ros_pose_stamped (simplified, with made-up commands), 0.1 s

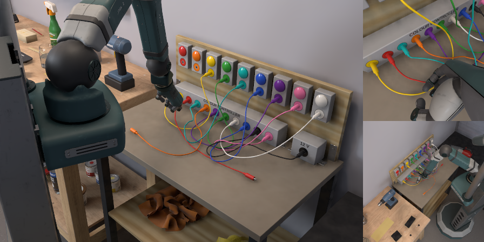R 426 403 934, -14 69 -71, 66 -46 -59, 8, tips 18 30 106, 18 64 108, 7 43 74. Base. Camera -62 -852 1656, 35 79 -51, 91 -41 -1
pose: {position: {x: 0.4265, y: 0.4029, z: 0.9342}, orientation: {x: -0.852, y: -0.356, z: -0.072, w: 0.377}}
gripper: {position: 0.0083}
thumb: {thumb_x: 0.0175, thumb_y: 0.0303, thumb_z: 0.1061}
index: {index_x: 0.0177, index_y: 0.0636, index_z: 0.1076}
middle: {middle_x: 0.0065, middle_y: 0.0435, middle_z: 0.0738}
base: {forward: 0.0000, left: 0.0000, turn_left: 0.000}

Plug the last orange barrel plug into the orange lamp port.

pose: {position: {x: 0.3973, y: 0.3931, z: 0.9316}, orientation: {x: -0.801, y: -0.477, z: -0.083, w: 0.353}}
gripper: {position: 0.0081}
thumb: {thumb_x: 0.0175, thumb_y: 0.0304, thumb_z: 0.1060}
index: {index_x: 0.0169, index_y: 0.0639, index_z: 0.1075}
middle: {middle_x: 0.0065, middle_y: 0.0435, middle_z: 0.0739}
